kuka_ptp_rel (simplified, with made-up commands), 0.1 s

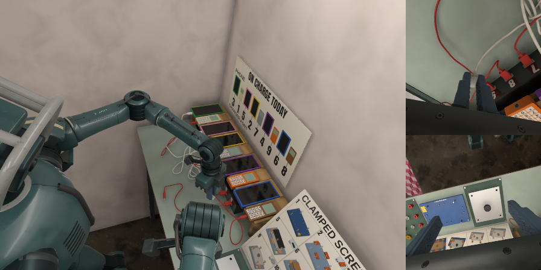R joints 125 53 -99 117 -63 97 -116, 362 -206 267, 0 0 -100, 0 100 0, 110. L joints 90 26 -96 83 91 -77 -3, 534 87 82, 7 -11 -99, 86 51 0, 11. Torso joints 379. Base. Camera 257 -405 866, 30 68 -67, 94 -33 9

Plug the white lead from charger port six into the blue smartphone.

R: PTP_REL {A1 -0.07, A2 0.03, A3 -0.04, A4 0.01, A5 -0.07, A6 -0.06, A7 -0.04}
L: PTP_REL {A1 0.92, A2 -2.14, A3 -0.06, A4 -1.14, A5 -0.88, A6 -0.97, A7 11.08}
L: GRIP(0.0)
